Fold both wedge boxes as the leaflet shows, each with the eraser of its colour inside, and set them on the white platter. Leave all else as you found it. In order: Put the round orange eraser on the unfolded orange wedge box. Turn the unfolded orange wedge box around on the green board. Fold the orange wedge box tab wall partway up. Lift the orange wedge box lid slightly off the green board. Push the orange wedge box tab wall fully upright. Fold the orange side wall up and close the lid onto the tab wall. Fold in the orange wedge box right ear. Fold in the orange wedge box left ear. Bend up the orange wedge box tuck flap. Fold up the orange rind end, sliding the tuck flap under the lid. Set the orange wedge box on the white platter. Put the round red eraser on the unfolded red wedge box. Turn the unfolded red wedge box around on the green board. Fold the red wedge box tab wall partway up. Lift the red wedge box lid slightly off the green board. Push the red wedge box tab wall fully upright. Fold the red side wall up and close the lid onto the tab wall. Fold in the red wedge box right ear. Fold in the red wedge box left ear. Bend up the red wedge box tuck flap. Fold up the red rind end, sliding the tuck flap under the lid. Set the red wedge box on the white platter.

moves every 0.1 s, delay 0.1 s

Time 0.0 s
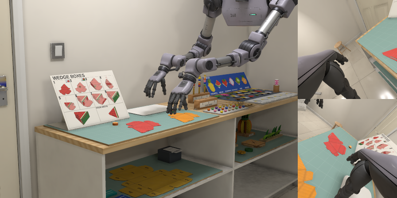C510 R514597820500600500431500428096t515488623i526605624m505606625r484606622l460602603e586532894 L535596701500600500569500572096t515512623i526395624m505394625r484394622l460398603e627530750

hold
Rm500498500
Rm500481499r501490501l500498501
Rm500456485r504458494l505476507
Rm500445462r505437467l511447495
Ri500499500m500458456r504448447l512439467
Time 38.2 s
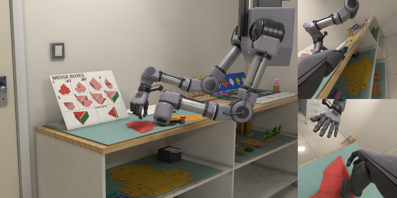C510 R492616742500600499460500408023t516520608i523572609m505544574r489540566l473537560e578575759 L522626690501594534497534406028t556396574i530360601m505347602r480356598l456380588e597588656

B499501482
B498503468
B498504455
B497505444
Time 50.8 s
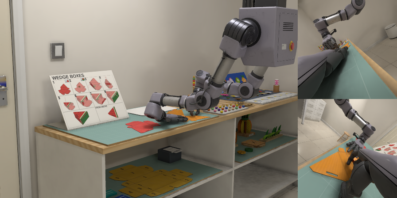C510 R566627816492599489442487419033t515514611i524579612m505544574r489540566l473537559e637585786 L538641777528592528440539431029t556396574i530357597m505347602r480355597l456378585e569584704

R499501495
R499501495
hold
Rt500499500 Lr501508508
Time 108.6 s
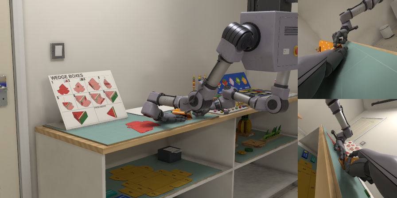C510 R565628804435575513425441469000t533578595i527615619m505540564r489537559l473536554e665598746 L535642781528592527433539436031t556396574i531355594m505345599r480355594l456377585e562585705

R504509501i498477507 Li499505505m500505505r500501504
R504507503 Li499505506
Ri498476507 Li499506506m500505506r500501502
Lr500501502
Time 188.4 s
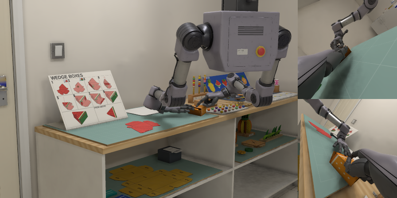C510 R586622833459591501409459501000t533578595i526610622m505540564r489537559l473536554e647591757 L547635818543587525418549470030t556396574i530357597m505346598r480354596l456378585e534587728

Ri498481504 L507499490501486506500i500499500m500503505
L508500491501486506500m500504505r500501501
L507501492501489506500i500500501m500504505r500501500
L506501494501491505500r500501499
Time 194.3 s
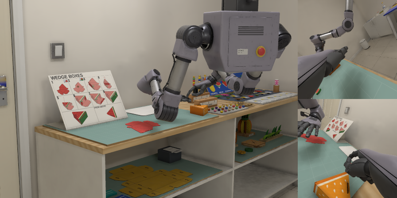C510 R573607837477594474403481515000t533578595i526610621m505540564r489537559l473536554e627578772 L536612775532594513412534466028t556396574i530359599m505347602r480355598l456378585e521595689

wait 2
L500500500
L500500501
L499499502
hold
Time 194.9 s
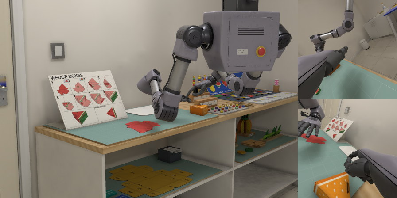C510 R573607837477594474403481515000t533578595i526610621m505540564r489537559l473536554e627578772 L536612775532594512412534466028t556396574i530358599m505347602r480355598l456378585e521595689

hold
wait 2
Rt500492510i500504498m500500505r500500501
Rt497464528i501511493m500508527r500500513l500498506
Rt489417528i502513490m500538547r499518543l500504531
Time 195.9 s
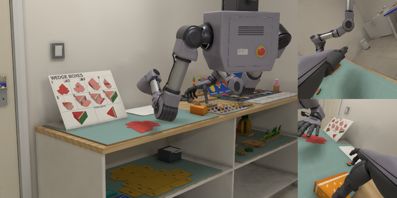C510 R573607837477594474403481515096t519482620i529628608m505609615r485590616l466573607e627578772 L536612775532594512412534466028t556396574i530358599m505347602r480355598l456378585e521595690

Rm500512495r498515492
Rt499497496m500508496r499509494l499504494
hold
R501503500t500503501i500496503m500495504r500496504l501496505
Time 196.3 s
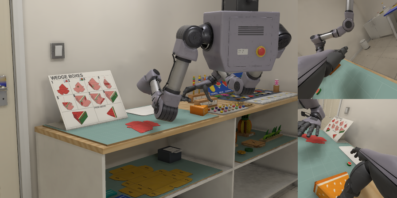C510 R573607837477594474403480515096t515463607i529632604m505632607r481631603l455624583e627578772 L536612775532594512412534466029t556396574i530358599m505347602r480355598l456378585e521595690

R503509501500501499500t500507504i499493507m500491508r501491509l501494507
R505514501t500508508i499490509m500488510r501489510l502492509
R506516501t500510508i499489509m500488509r501489509l502492508
R506514501500501500500t500511507i499489508m500488508r501489508l502491507
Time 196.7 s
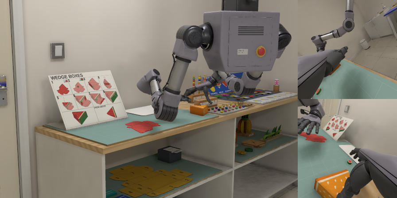C510 R574611837478594474403481516096t515469612i528626611m505625613r482624610l457617592e628579772 L536612775532594512412534466029t556396574i530358599m505347602r480355598l456378585e521595690

R504513500t500511505i499489507m500489507r501489507l501495504
R501511500t500508504i499494504m500496503r501494503l501496503
R499511500t500504502i499496503m500497502r500496502l501497502
R500511500t500502500i500496502
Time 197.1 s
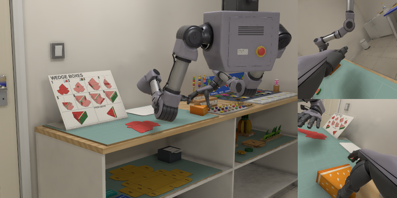C510 R576616838477594474403481517096t515481620i527613620m505612622r483612619l459609598e630580771 L536612775532594512412534466029t556396574i530358599m505347602r480355598l456378585e521595690

R500510500t499492496i500499500
R500508500t499498499i500496501m500497501
R500504500t500501500i500502499m500501500
Rt500507503i500499501m500499500
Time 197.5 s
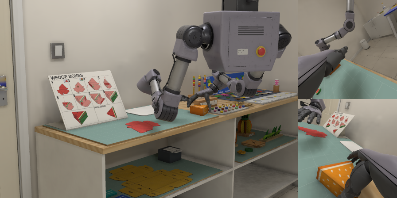C510 R575621838477594474403481517096t515479619i526610621m505610623r483610619l459606600e630580771 L536612775532594512412534466029t556396574i530358599m505347602r480355598l456378585e521595690

Rt500510503i500498501m500499500
Rt500502502i500500501m500497502r500498502l500498502
Rt500503502i500497502m500494502r501494502l501495503
Rt500504502i499495503m500491502r501491502l502493505 Li500498498
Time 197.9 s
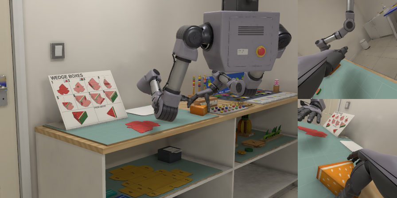C510 R576621838477594474403481517096t515486622i526610622m505609624r484609620l460605601e630580771 L536612775532594512412534466029t556396574i530358599m505347602r480355598l456378585e521595690

Rt500509502i499491503m500490501r501489501l502492504 Li500498497
Rt500502500i500499500m500490500r501489500l501494503
Rt500497499m500490500r501489500l501496502 Li500499498
Rt500498499i500500501m500501500r500501500l500499501 Li500501500
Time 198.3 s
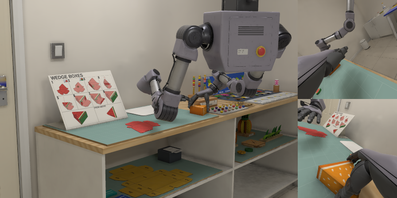C510 R575621838477594474403481517096t515490623i526606624m505597625r485596622l462596606e630580771 L536612775532594512412534466029t556396574i530356596m505347602r480355598l456378585e521595690

Rt500504501i500497501m500502500r500504500 Li500501501
Rt500510502i500494502m500502500
Rt500509502
Rt500512503i499490503m500493500r500499500
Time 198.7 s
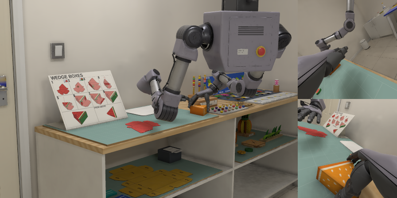C510 R575621838477594474403481517095t515491623i526606624m505597625r485597622l462596606e630580771 L536612775532594512412534466029t556396574i530357597m505347602r480355598l456378585e521595690

Rr500496500l501497501
Ri499490503r500495500l501496502
Rm500497500
Ri499490503
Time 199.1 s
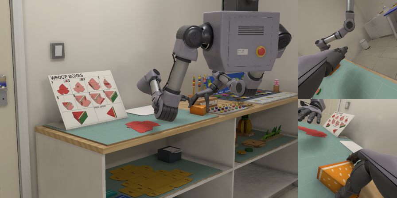C510 R576621838477594474403481517091t515494624i526605624m505594625r485594622l462593607e630580771 L536612775532594512412534466029t556396574i530357597m505347602r480355598l456378585e521595690

R499497500t501510502 L499500495500501500500
R499492500 L497500486500502500500
R499487499 L496500479500503500500
R500484499 L496500476500503500500
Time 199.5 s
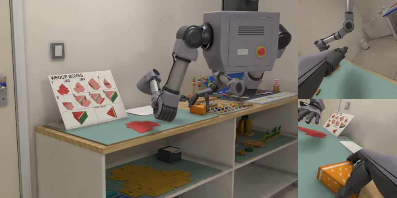C510 R575619838477594474403481517090t515494625i526605625m505593625r485593622l463592608e630580771 L536612773532594512412534467029t556396574i530357597m505347602r480355598l456378585e519594687

R500485498 L497500482500503500500
R499485495
R498485488500501500500 L500500499
R497486479
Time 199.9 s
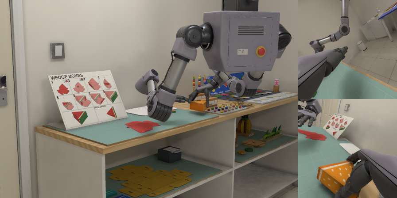C510 R575613836477594474403481517090t515494625i526605625m505593625r485593622l463592608e629580770 L534612766532594511411534471029t556396574i530357597m505347602r480355598l456378585e514592680

R496489475499502500500
R496491478
R498494486 L499500500
R499497494500500500500
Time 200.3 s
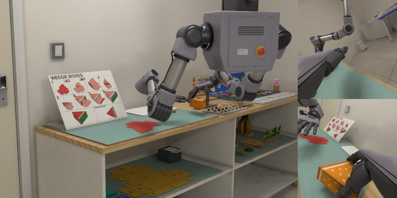C510 R574608828477594475404481519090t515494625i526605625m505593625r485593622l463592608e627585762 L534612765532594511411534471029t556396574i530357597m505347602r480355598l456378585e514592680

hold
hold
hold
B502499502
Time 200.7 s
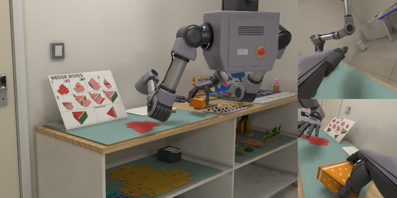C510 R574607826477594475404481519090t515494625i526605625m505593625r485593622l463592608e627585760 L534612766532594511411534471029t556396574i530357597m505347602r480355598l456378585e514592680

B509496508
B520491516
B531486525
B541483533
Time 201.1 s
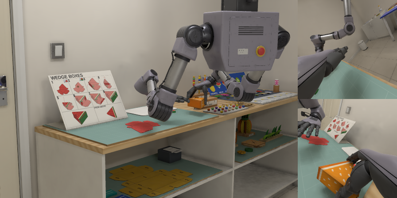C510 R569607832478594474403481515090t515494625i526604625m505593625r485593622l463592608e625585769 L532612770532594512412534467029t556396574i530357597m505347602r480355598l456378585e515592684

B549480540
B556478545
B560477548
B563475550
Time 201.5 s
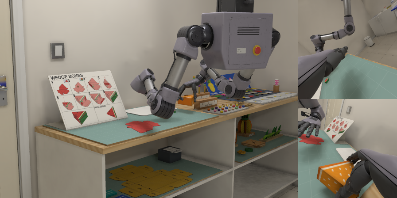C510 R555607849481594472402482505090t515494625i526604625m505593625r485593622l463592608e619585788 L525612783530594516416534457029t556396574i530357597m505347602r480355598l456378585e517592693

B564475551
B562475551
B560477549
Rt501508502 B553479543
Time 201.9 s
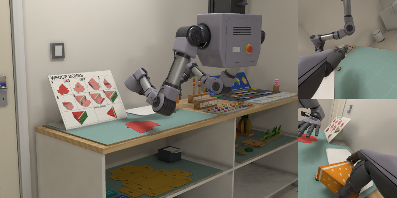C510 R533607869485594469402482490090t515494625i526604625m505593625r485593622l463592608e605585818 L514612800528594520423534446029t556396574i530357597m505347602r480355598l456378585e519592709

B547481538
B538484531
B528488523
B518493515
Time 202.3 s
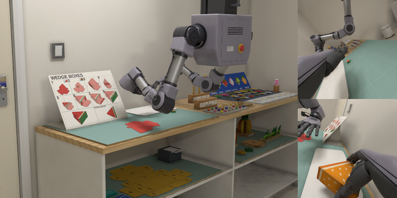C510 R516607881489594468404482480091t515493625i526604625m505593625r485593622l463592608e592585840 L504612810526594523430534438029t556396574i530357597m505347602r480355598l456378585e519592722

B508497506
hold
hold
Rt500509502i500491502m500498501
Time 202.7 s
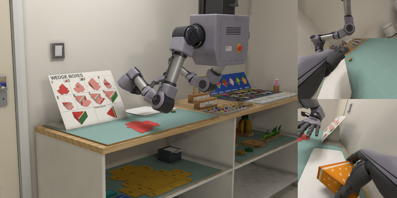C510 R513607882489594467404481478091t515493625i526604625m505593625r485593622l463592608e588585844 L502612811525594523431534437029t556396574i530357597m505347602r480355598l456378585e518592725

hold
hold
hold
R498504496
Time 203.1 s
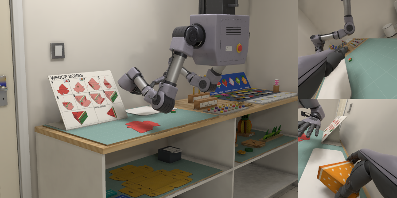C510 R513607882489594467404481478091t515494625i526604625m505594626r485593622l463592608e588585844 L502612811525594523431534437029t556396574i530357597m505347602r480355598l456378585e518592725

R496508492500499500500
R496507492
R499503496
R502496503500501501500
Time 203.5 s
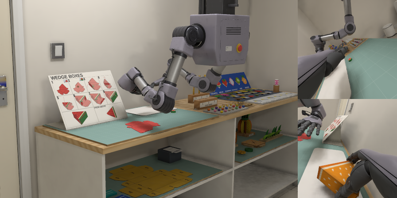C510 R512609880490594467404481477091t515494625i526604625m505594626r485593622l463592608e588586842 L502612811525594523431534437029t556396574i530357597m505347602r480355598l456378585e518592725

R504491508
R504492508
hold
hold
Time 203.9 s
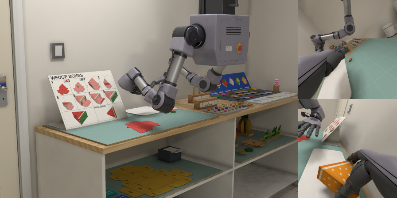C510 R513607882488594467404481478091t515494625i526604625m505594626r485593622l463592608e589585844 L502612811525594523431534437029t556396574i530357597m505347602r480355598l456378585e518592725

hold
hold
B499501500
B496504503
B493508507
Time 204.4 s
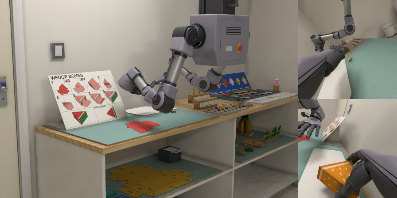C510 R513607882488594467404481478091t515494625i526604625m505594626r485593622l463592608e589585844 L502612811525594523431534437029t556396574i530357597m505347602r480355598l456378585e518592724

B493508508
hold
hold
hold
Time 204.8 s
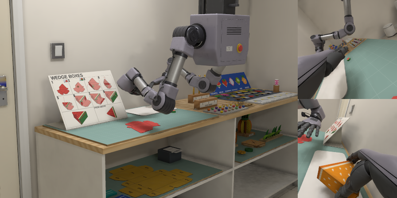C510 R511607876489594467405480477090t515494625i526604625m505594626r485593622l463592608e587585840 L501612805525594523432534435029t556396574i530357597m505347602r480355598l456378585e519592720

hold
hold
hold
hold
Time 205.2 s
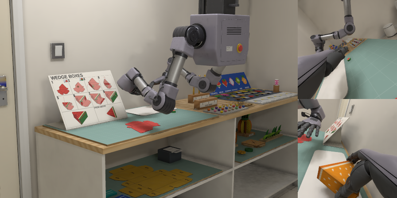C510 R511607877489594467405481477090t515494625i526604625m505594626r485593622l463592608e587585841 L501612806525594523432534435029t556396574i530357597m505347602r480355598l456378585e519592720

R500507500
R500514500
R500519500
R499519501
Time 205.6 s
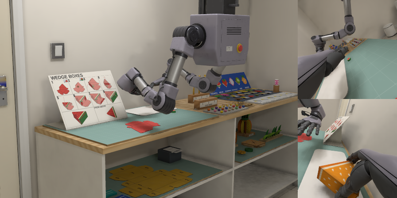C510 R511611877489594467405481477090t515494625i526604625m505594626r485593622l463592608e588586840 L501612806525594523432534435029t556396574i530357597m505347602r480355598l456378585e519592720

R499515500
R500510500
R500508500
R500507500
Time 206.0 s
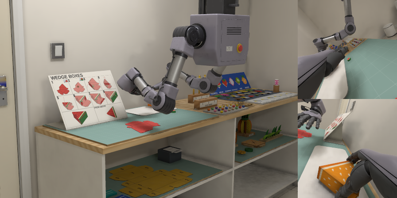C510 R511616878489594467405481476090t515494625i526604625m505594626r485593622l463592608e589586840 L501612806525594523432534435029t556396574i530357597m505347602r480355598l456378585e519592720

R500506500
R500506500t500506501i500493502
R500504500t500502501i500498501m500499500
Rt500499500i500501500m500501500
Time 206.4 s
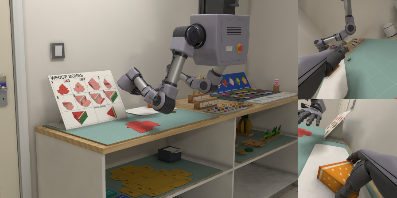C510 R511619878489594467405480477091t515494625i526604625m505594626r485593622l463592608e589587840 L501612806525594523432534435029t556396574i530357597m505347602r480355598l456378585e519592720

Rr500501500l500501500
Rm500501500r500502500
Rt500501500i500499500m500502500l500502499
Rt500499499i500501499m500504500r500504500l499503499
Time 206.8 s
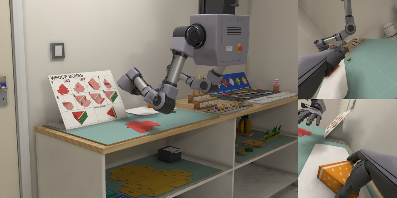C510 R511619878489594467405480477095t515491624i526607624m505595626r485594622l463592608e589587840 L501612806525594523432534435029t556396574i530357597m505347602r480355598l456378585e519592720

Rt500495499i500503499m500509500r499507500l499506497
Rt500494498i500503499m500513499r499508500l498509496
Rt500497499m500509499r499507500
Rt500501500i500500499m500503499r499506500l499506497
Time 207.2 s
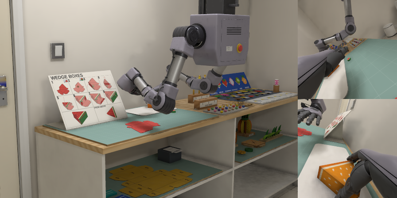C510 R511619878489594467405480476096t515486622i526608623m505604626r484601622l462595607e589587840 L501612806525594523432534435029t556396574i530357597m505347602r480355598l456378585e519592720

Ri500499500m500499500l499503498
Ri500499500
Rt500501501i500499501
Rt500488495
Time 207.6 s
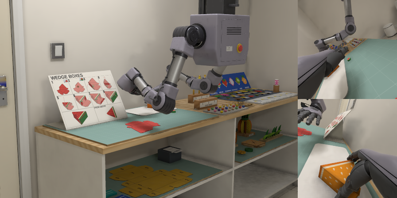C510 R511619878489594467405481477096t515487622i526608623m505607625r484607622l461599605e589587840 L501612806525594524432534435029t556396574i530357597m505347602r480355598l456378585e519592720

R500499500t500499500i500498501l499504498
R500494500t500498499i500502499m500504498r500503498l499505497
R500488500t500499499i501508496m500507496r499507496l498509494
R500484500t500494496i501512493m500509494r499508495l498511492
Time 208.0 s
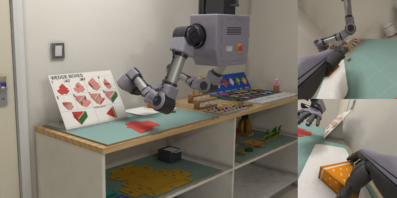C510 R511617878489594467405481477096t515483621i526610623m505610624r484610620l460602603e589586840 L501612806525594523432534435029t556396574i530357597m505347602r480355598l456378585e519592720

R500483500i501506496r499507496l498511492
R500479500i500502498
R500475500
R500473500m500501500
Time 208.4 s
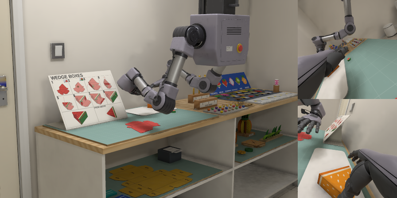C510 R511609878489594467405480477096t515478618i527616619m505616619r483616616l459610598e588586840 L501612806525594523432534435029t556396574i530357597m505347602r480355598l456378585e519592720

R500476500
R500486500
R500495500
hold
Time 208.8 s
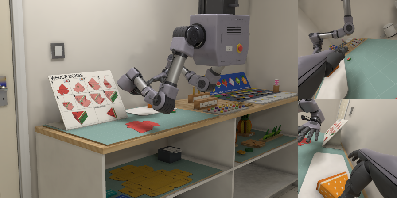C510 R511602878489594467405481477096t515478618i527616618m505617619r483616616l458610598e586585841 L501612806525594524432534435029t556396574i530357597m505347602r480355598l456378585e519592720

hold
Rm500499500
Rt500502501i499497502m500483502r501492502
Rt500506504i499493505m500447491r504459501l504481509
Rt500509505i499491506m500433467r506430476l512445503
Rt500510504i499491504m500450458r505437457l514430475
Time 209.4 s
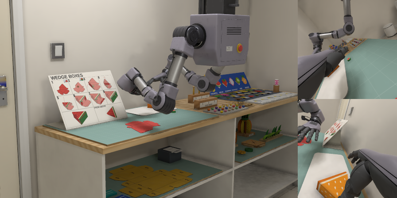C510 R511602878489594467405481477096t515479619i527614620m505595620r484603619l459607600e586585841 L501612806525594523432534435029t556396574i530357597m505347602r480355598l456378585e519592720

Rt500505502m500478469r502466456l510450454
Ri500498501m500495487r500491475
Rm500498493l500498485
Rr500499494l500500495
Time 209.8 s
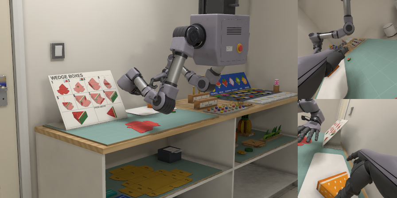C510 R511602878489594467405481477072t515487623i526605624m505544579r489540573l473537565e586585841 L501612806525594523432534435029t556396574i530357597m505347602r480355598l456378585e519592720

R500499500r500500495
R500492500r500501496 L501500501500499500500
R500482500 L503500502
R500469500 L503500502500499500500
